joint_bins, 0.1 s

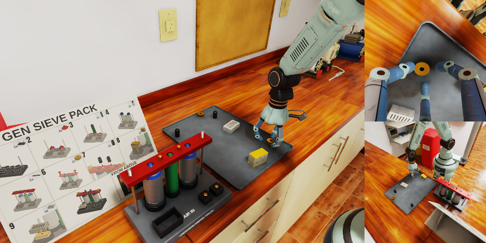R joints 22 25 119 4 30 -115, 385 -159 28, 0 0 -100, -1 100 0, 43, tips 0 -30 147, 25 15 147, -25 15 147. Torso joints 307. Base. Camera 98 545 570, 62 -56 -55, -68 -73 -2

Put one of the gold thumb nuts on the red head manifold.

128 129 128 128 127 127 78 128 128 128 128 128 128 128 128 128 128 128 128 128
